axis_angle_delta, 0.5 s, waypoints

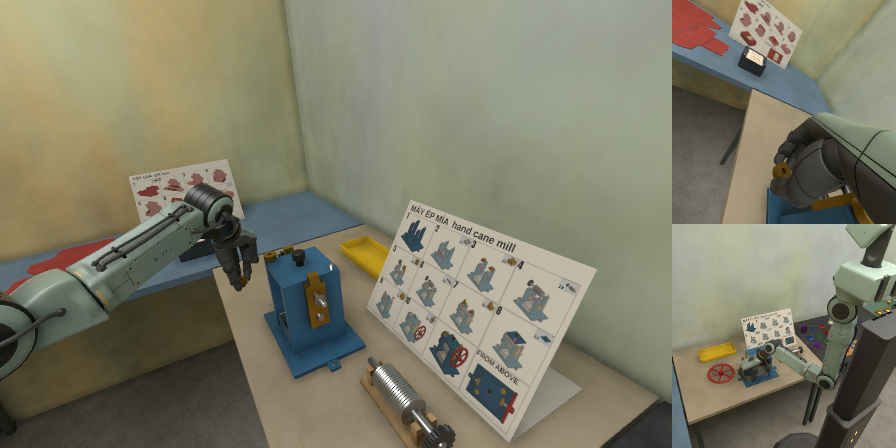R 418 242 134, 0 -1 -100, 53 85 -1, 19, tips 20 36 149, 31 73 150, 8 76 149, -13 51 67. Base. Camera 261 -510 553, 47 79 -38, 83 -54 -10

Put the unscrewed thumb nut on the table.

position: -0.4 0.4 -10.6; rotation: 0.17 -0.01 0.98 1.7; gripper: 0.4; thumb: 0.2 1.7 -0.5; index: -0.2 -0.9 -0.3; middle: 0.0 -0.6 -0.3; ring: 0.0 -0.1 0.1
base: 0.0 0.0 0.0
